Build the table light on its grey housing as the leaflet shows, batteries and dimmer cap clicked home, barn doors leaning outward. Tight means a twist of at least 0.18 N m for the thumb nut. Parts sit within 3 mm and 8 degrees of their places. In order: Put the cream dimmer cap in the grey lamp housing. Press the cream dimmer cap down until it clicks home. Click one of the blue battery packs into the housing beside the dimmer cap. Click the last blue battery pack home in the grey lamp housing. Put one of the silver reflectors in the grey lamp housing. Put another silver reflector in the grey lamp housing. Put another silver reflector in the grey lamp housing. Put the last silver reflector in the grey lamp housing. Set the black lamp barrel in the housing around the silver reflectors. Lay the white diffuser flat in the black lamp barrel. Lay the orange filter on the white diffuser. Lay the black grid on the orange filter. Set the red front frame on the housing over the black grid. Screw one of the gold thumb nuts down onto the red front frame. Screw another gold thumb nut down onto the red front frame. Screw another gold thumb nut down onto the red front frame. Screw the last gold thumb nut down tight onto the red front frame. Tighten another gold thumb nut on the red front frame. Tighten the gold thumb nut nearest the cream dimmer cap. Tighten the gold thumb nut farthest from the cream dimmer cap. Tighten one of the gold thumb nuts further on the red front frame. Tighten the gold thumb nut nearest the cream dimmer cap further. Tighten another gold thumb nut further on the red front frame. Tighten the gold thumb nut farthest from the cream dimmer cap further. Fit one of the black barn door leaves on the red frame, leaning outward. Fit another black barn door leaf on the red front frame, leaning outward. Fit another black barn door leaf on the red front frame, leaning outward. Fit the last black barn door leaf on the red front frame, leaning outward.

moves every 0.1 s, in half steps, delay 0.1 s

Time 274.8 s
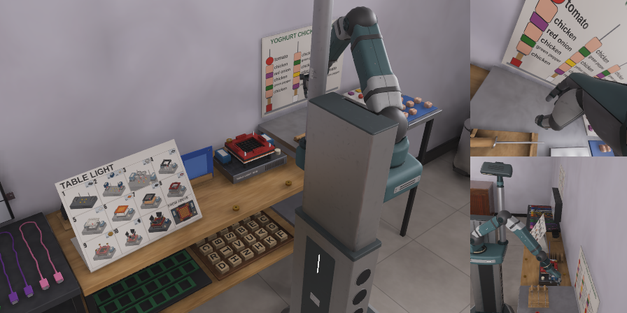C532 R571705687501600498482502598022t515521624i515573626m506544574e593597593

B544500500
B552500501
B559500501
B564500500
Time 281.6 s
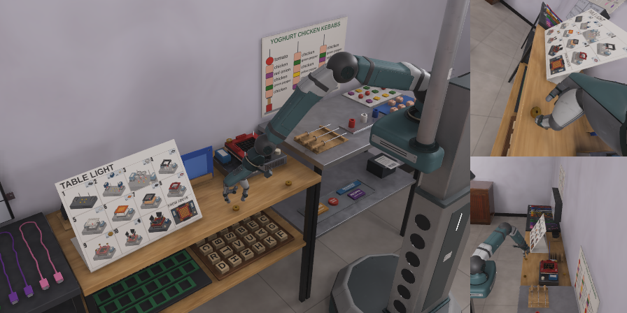C532 R490746562501600500401501485022t515521624i515573626m506544574e578629580

R502508501
hold
R500500500
hold
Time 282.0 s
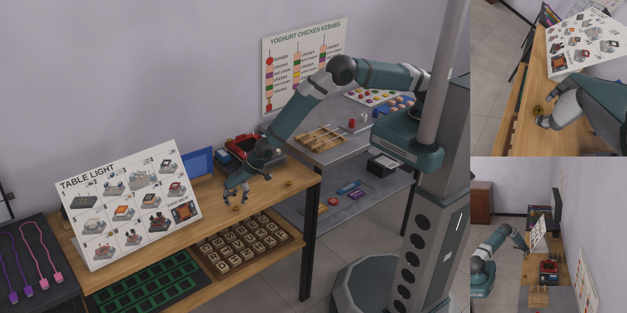C532 R490748562500600500401500485022t515521624i515573626m506544574e578631580

hold
hold
R500512500
R502526501501498503500
R502530501
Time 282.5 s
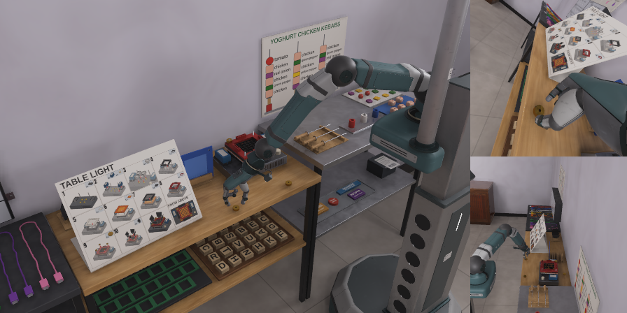C532 R490750562500600500401500484022t515521624i515573626m506544574e577633580

R500526500500500500500
R500514500
hold
hold
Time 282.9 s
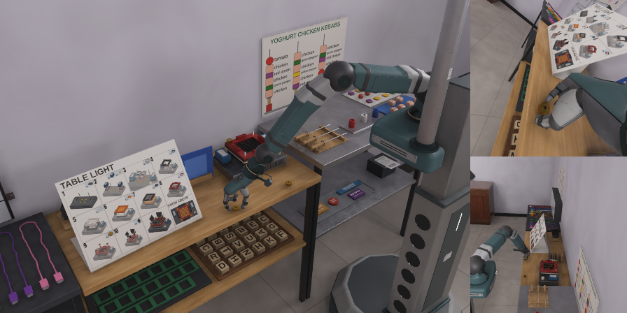C532 R490754562500600500401500484022t515521624i515573626m506544574e576636579

R500500500t500505500i500494500
hold
Rt500505500i500494500
Rt500504500i500494500
Rt500504500i500494500
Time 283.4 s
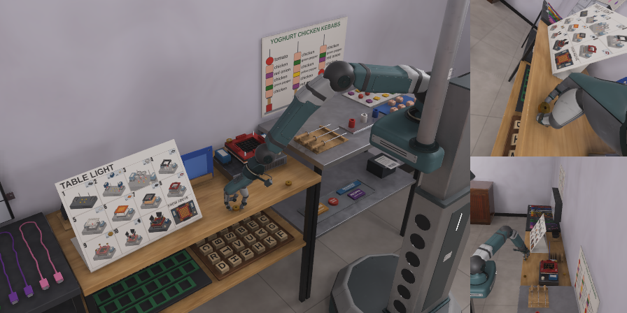C532 R490754562500600500401500484013t515526624i515566626m506544574e576636579

Rt500504500i500494500
Rt500501500i500497499
Rt500505499i501493498m500500499
Rt501511497i502489496m500500497
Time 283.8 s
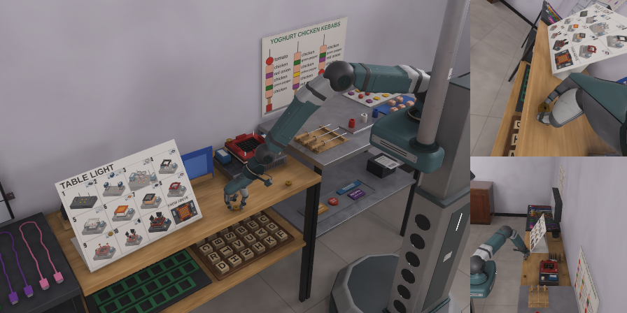C532 R490754562500600500401500484011t515527625i515563626m506544574e576636579

Rt501514496i502487496
Rm500500497
Rt501514496i502487496m500500497
R502498501m500500497
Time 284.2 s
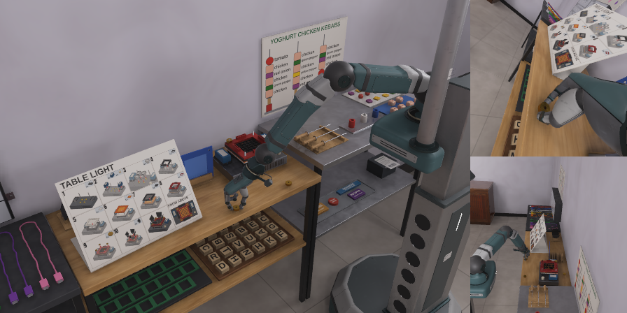C532 R490754562500600500401500484009t515528624i515562625m506544571e576636579

R502492501t501513497m500500497
R503480503
R508458512500502500500m500500497
R518434523500504500500
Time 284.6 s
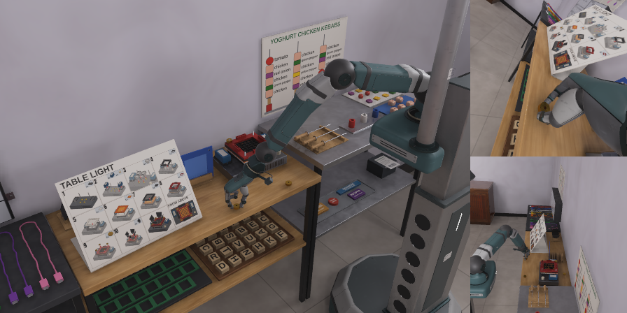C532 R491751563500600500401500484009t515528624i515562625m506544567e577634580

R531414540500506500500m500500497
R539402554500508500500
R544398563500510500500t501513496m500501498
R546398568501510498500
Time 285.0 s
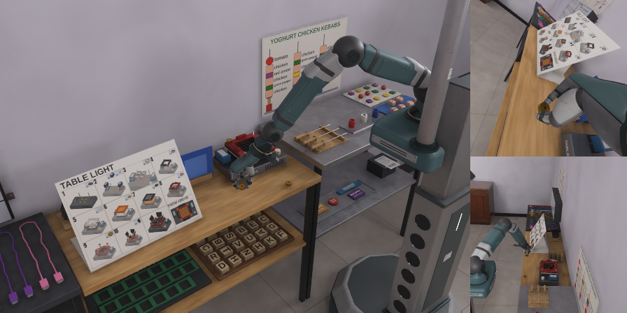C532 R497733571499600500401499489009t515528624i515562625m506544564e582617584

R542410578501512498500
R538428587501516498500
R533456604499520497500
R530480620501522498500
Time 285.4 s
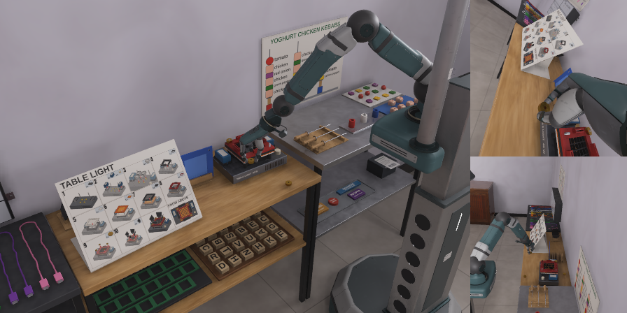C532 R506715591499600500400499501010t515529624i515562625m506545563e595598593

R533494628501524498500
R540498629500524500500
R551502623500524500500
R559504613500524500500
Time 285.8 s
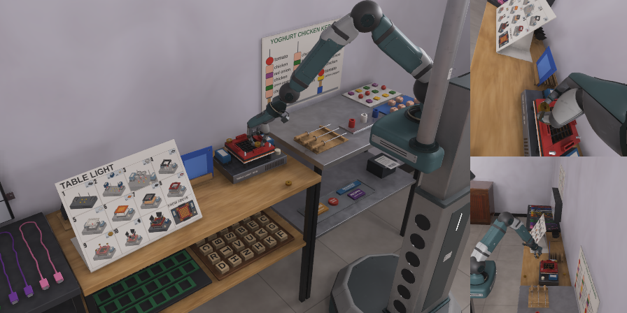C532 R515715616499600500402499519010t515529624i515562625m506545563e599594604

R559516596500520500500
R549530572502514501500
R530534541501508498500
R513530519501504498500
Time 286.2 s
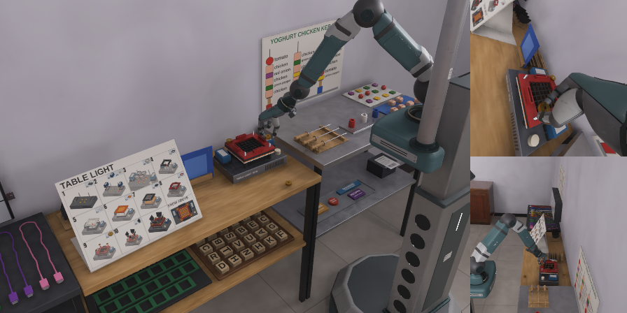C532 R524719630499600501404499529010t515529624i515562625m506545563e601594610

R505518509
hold
hold
hold
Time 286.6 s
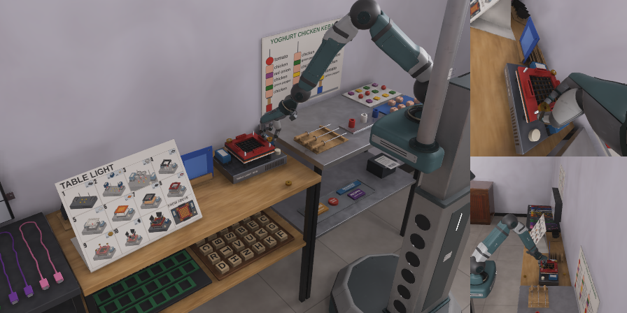C532 R525722632500600501405499530010t515529624i515562625m506545563e600596611

hold
R499512502498502499500
R501524503496504498500
R501530503
R500524500
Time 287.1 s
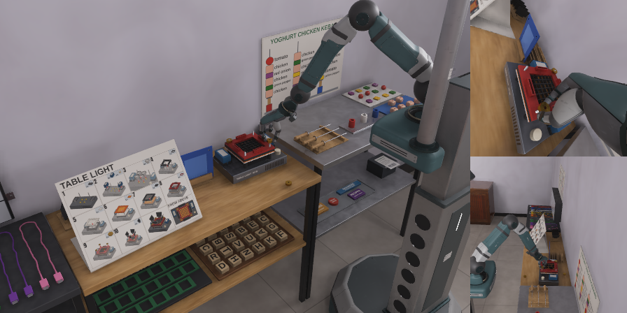C532 R525725632500600499405500532010t515529624i515562625m506545563e598598612

R500514500
R502506501
hold
hold
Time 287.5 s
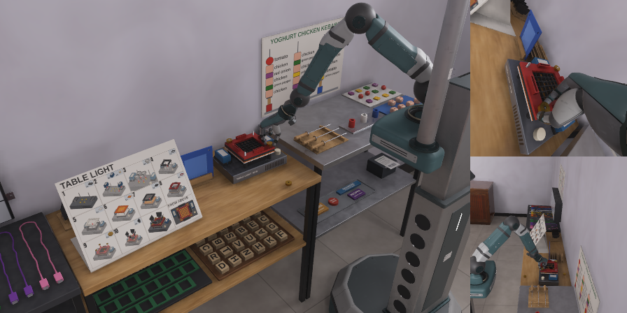C532 R525728632500600499405500532010t516529624i515562625m506545563e596600613

hold
R500500500
hold
hold
hold
R500500500
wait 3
Rt499509498i501491498
Rt500503499i501497499
R499500497501500503500t500499500i500501500
R497502481503496508500t500499500i500501500
R497502466503492512500
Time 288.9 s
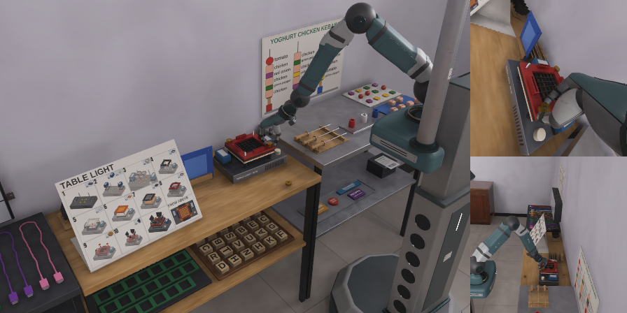C532 R525728631499600500405499532012t515527624i515564626m506545563e597600613

R510502467
R520500485t500501500i500502500m500499503
R516500514499504502500m500498504
R511500535500508500500m500497505
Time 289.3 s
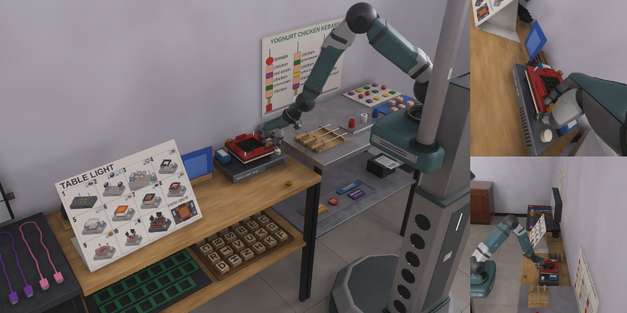C532 R527728627494600501405494529012t515527624i516566626m506544566e597599611

R515500546500510500500m500500506
R518500547500510500500
R494500539i499493498
R464500521i500494498
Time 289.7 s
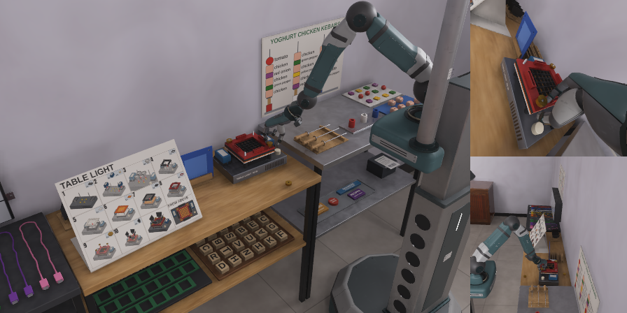C532 R528728636493600501407493535012t515528624i515567626m506544571e597599614

R464502493501496498500i500499500m500500502
R481500470500492500500
R484498458500490500500
R484498456500492500500t507505500
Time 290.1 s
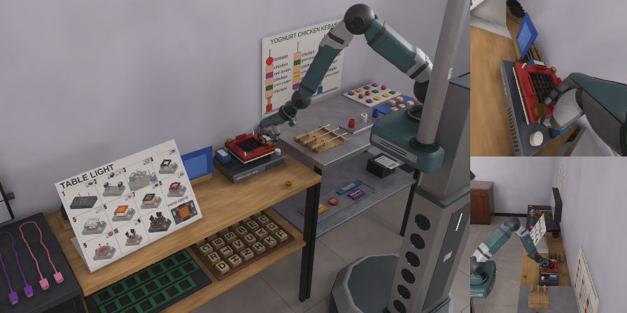C532 R523728633494600501405494532017t509522624i515566625m507543573e596601613

R509500465499494502500t508509500
R537500479499498502500t505510499
R535500509500504500500t501503500
R518500534500508500500t499499500
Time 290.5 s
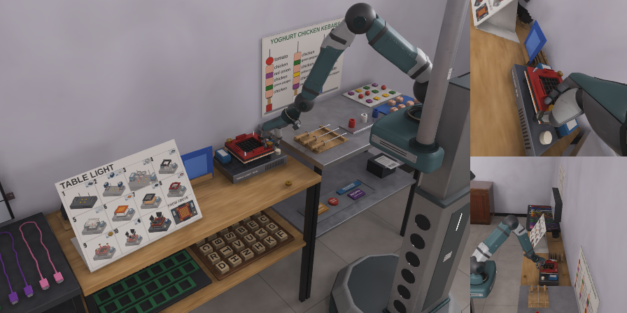C532 R527728628494600501405493529010t517530624i516566626m507543573e597599611

R515502546500510500500t498498500m500500501
R518502547500510500500i499496499
R495500537i499493499
R463498521i500495499
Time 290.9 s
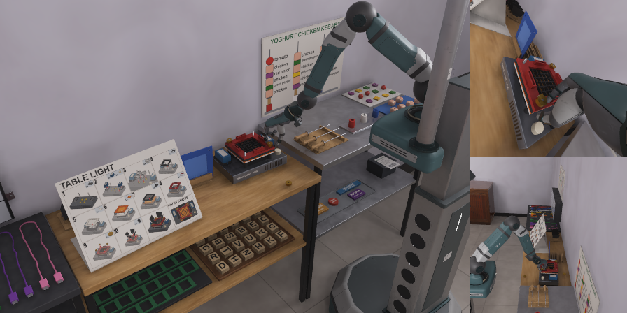C532 R528728636493600502406493535012t515528624i515566626m507543574e597599615

R465500491501496498500i500499500
R481500468500492500500i500504501
R484498456500492500500
R484500456500492500500t507505500
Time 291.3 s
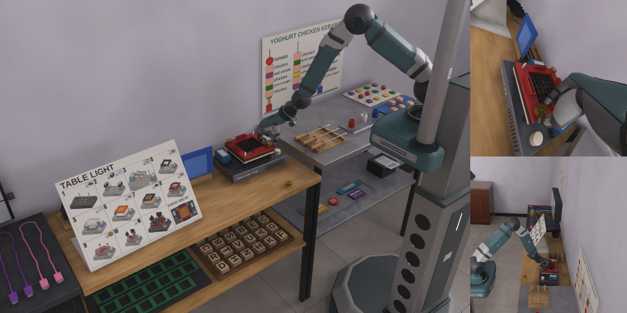C532 R523728633494600501405494531016t509522625i515565625m507544574e596601613

R509500465t509509499
R537500481t506509499
R535498509499504502500t501502500
R519500532500508500500t498499500
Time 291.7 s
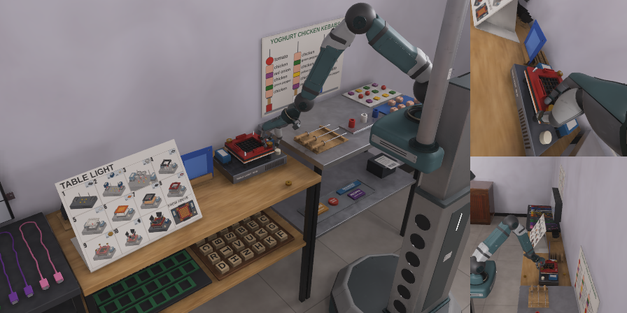C532 R526728627494600501404494529010t518529624i516566626m507544574e596599610

R516502544500510500500
R518502547500510500500
R494500539i499493498
R463500521i499494498
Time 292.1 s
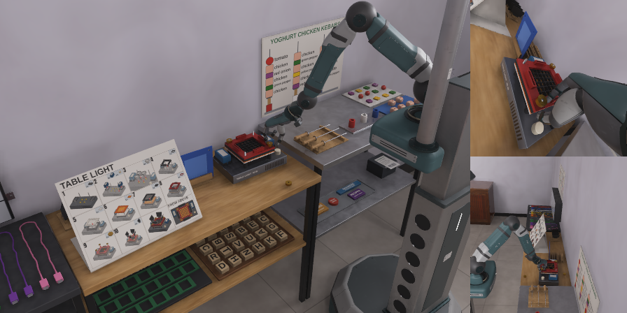C532 R528728636493600502407493535012t516528624i515566626m507543574e597599615

R465500491501496498500i500499499
R481500468500492500500i500504501
R484498458500490500500
R484500456500492500500t507505500
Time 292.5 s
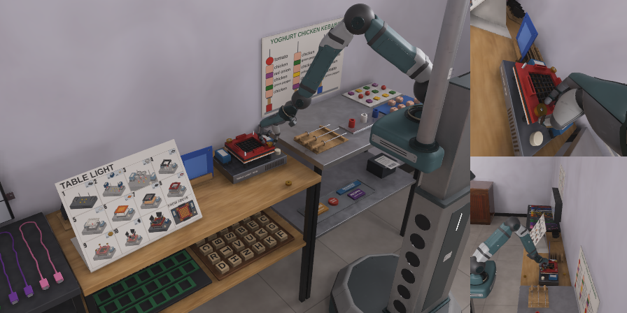C532 R523728633494600501405494531017t509522625i515565625m507544574e596601613

R509500465t508509499
R537500481t505510499
R535498509500504500500t501502500
R519500532500508500500t499499500
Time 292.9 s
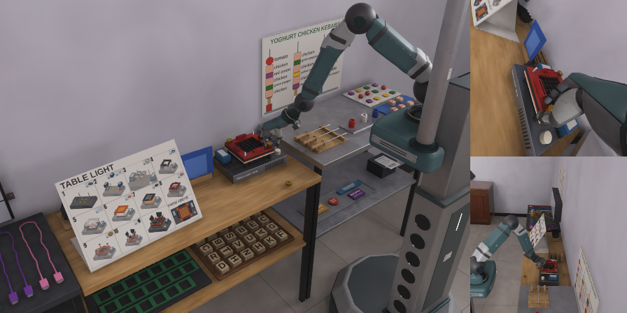C532 R526728627494600501404494529010t517530624i516566625m507544574e596599610

R516502544500510500500t498498500i499499500
R518502547500510500500
R494500539i499493499
R463498521i500494499
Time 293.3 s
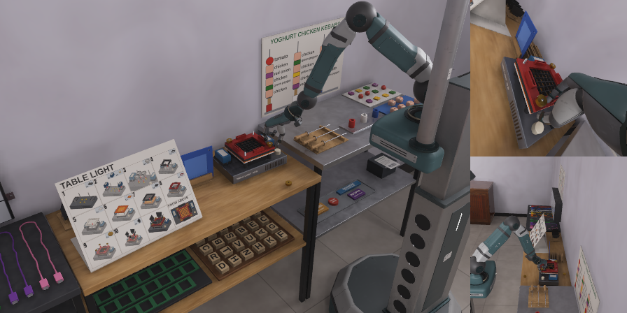C532 R528728636493600501407493535012t515528624i515567626m507543574e597599615

R465500491500496500500i500499500
R481500468500492500500
R484498456500490500500
R484500456500490500500t507504500
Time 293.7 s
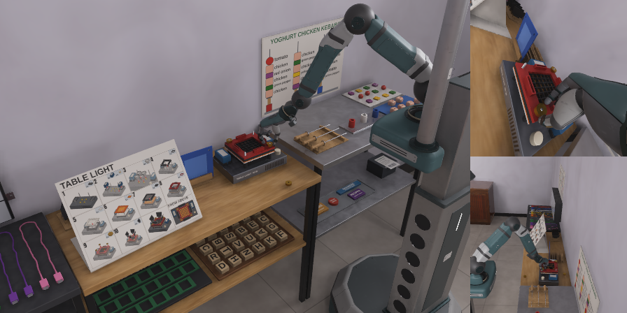C532 R523728633494600501405494532016t509523624i515565625m507544574e596601613

R509502465t509508500
R537500481t506509499
R535498509499504502500t501503500
R519498532500508500500t498500500
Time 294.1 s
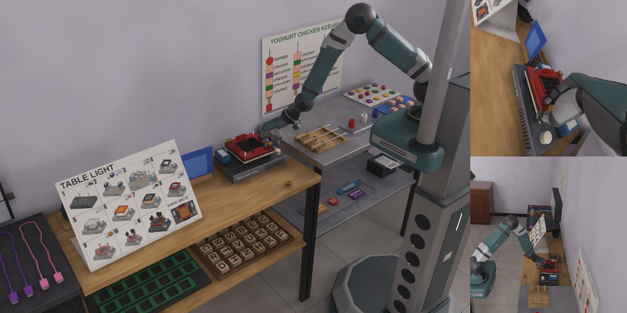C532 R526728627494600501404494528010t518529624i515566626m507544574e596599610

R515502546500510500500
R518502547500510500500t498499500
R494500539t499499500i500493499
R464500521i500494499
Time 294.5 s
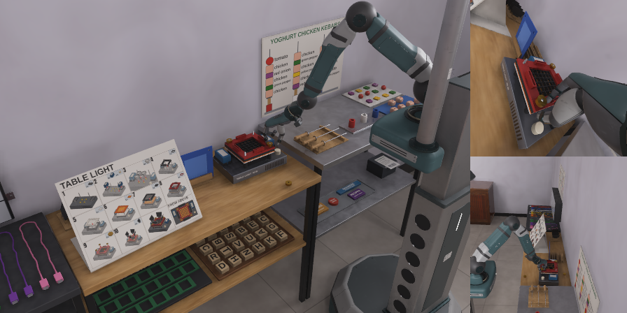C532 R529728635493600502406493534012t515528624i515568626m507543574e598599614

R464502493501496498500i500499500
R481500468500492500500
R484498456500490500500i500503500
R484498456500492500500t508504500
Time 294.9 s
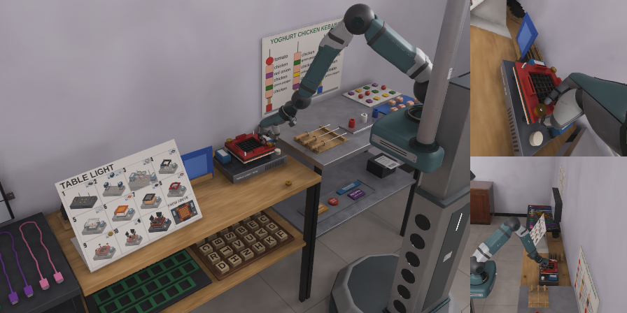C532 R523728633494600501405494531016t509523625i515565626m507544574e596601613

R509500465t509508499i500501500
R537500481t506509498
R535500509499504502500t501503499
R519500532500508500500t498500500
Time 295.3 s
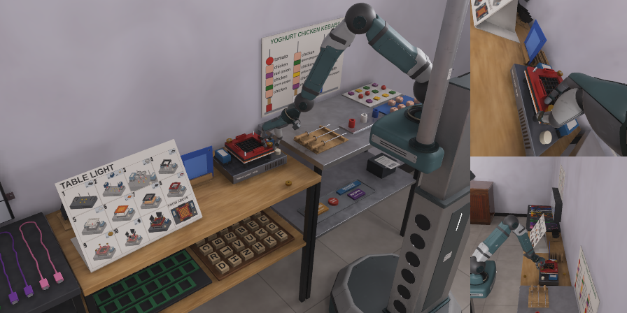C532 R526728627494600501404494529010t518529624i515566625m507544574e596599610

R516502544500510500500
R518500547500510500500t498498501i499495499
R495500537i499493499
R465500526i500494499
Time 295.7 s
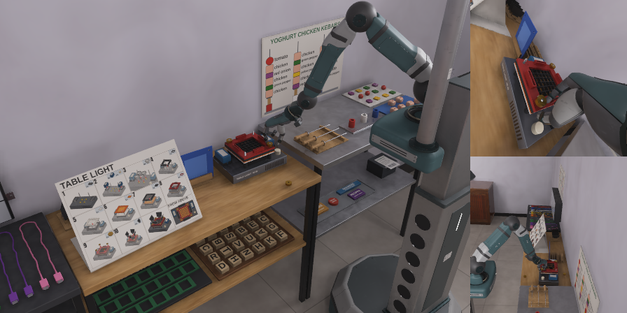C532 R529728635493600501406493535012t515528624i515567626m507543574e598599614

R466502513i500499500
Ri500504501
R498498505i499510502
Ri498511502
